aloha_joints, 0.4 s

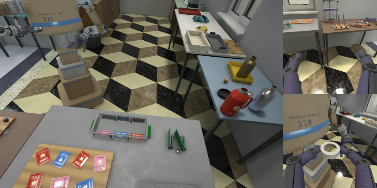R joints 95 47 -86 86 -69 76 119, 319 -159 1113, -53 81 -24, 84 55 0, 39, tips 0 -27 146, 0 28 147. L joints -4 27 -27 134 -25 -35 124, 359 53 933, 65 -70 -29, -73 -68 3, 126, tips 0 74 146, 0 -74 146. Torso joints 482. Base. Camera 1595 -92 1552, -58 40 -71, 52 85 6
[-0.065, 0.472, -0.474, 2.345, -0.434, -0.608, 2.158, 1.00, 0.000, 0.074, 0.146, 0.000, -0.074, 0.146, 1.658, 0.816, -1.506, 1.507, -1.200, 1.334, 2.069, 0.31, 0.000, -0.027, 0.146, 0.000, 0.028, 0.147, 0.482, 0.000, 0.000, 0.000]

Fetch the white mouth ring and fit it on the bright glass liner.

[-0.064, 0.472, -0.474, 2.344, -0.435, -0.608, 2.158, 1.00, 0.000, 0.075, 0.146, 0.000, -0.074, 0.146, 1.658, 0.815, -1.507, 1.506, -1.200, 1.334, 2.068, 0.19, 0.000, -0.018, 0.143, 0.000, 0.015, 0.143, 0.482, 0.033, 0.010, 0.020]
